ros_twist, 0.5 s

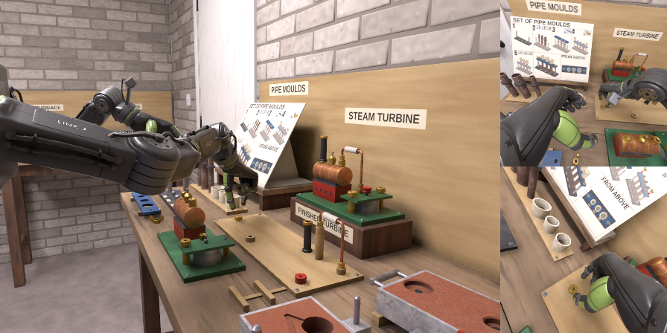R 620 95 912, 1 0 -100, 86 51 1, 19, tips 15 23 124, 15 71 125, 6 44 74, -10 40 66, -21 39 60. L 457 189 1058, 23 -60 -77, -93 -36 0, 62, tips 15 -8 124, 21 -85 125, 4 -86 126, -13 -86 122, -28 -88 109. Camera 252 -819 1196, 40 90 -18, 91 -41 -1

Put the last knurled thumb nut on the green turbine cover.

right_twist: {linear: {x: -0.001, y: -0.002, z: -0.028}, angular: {x: 0.00, y: 0.02, z: 0.02}}
right_gripper: {position: 0.019}
right_thumb: {thumb_x: 0.000, thumb_y: 0.000, thumb_z: 0.000}
right_index: {index_x: 0.000, index_y: 0.000, index_z: 0.000}
right_middle: {middle_x: 0.000, middle_y: 0.000, middle_z: 0.000}
right_ring: {ring_x: 0.000, ring_y: 0.000, ring_z: 0.000}
right_little: {little_x: 0.000, little_y: 0.000, little_z: 0.000}
left_twist: {linear: {x: 0.000, y: 0.000, z: 0.000}, angular: {x: 0.00, y: 0.00, z: 0.00}}
left_gripper: {position: 0.062}
left_thumb: {thumb_x: 0.000, thumb_y: 0.000, thumb_z: 0.000}
left_index: {index_x: 0.000, index_y: 0.000, index_z: 0.000}
left_middle: {middle_x: 0.000, middle_y: 0.000, middle_z: 0.000}
left_ring: {ring_x: 0.000, ring_y: 0.000, ring_z: 0.000}
left_little: {little_x: 0.000, little_y: 0.000, little_z: 0.000}
